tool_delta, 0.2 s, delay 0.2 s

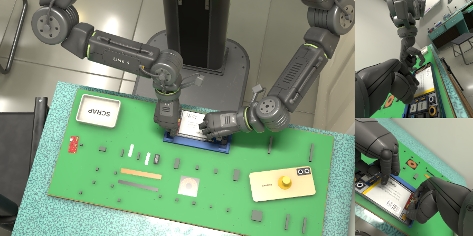R -45 1420 486, 16 98 10, -21 13 -97, 7, tips 14 25 90, 15 52 91, 6 37 62, -8 34 55, -18 33 49. L 35 1408 473, -38 92 6, 92 37 10, 0, tips 17 -37 67, 15 -40 104, 5 -36 63, -8 -34 55, -19 -33 50. Base. Camera 1462, -3 94 33, 100 3 0

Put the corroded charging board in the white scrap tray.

R507505500489500499510t500494500i499508500m500500501r500500501l500499500 L510490515t500500500i500501500m500500500r500500500l500500501 B500500500
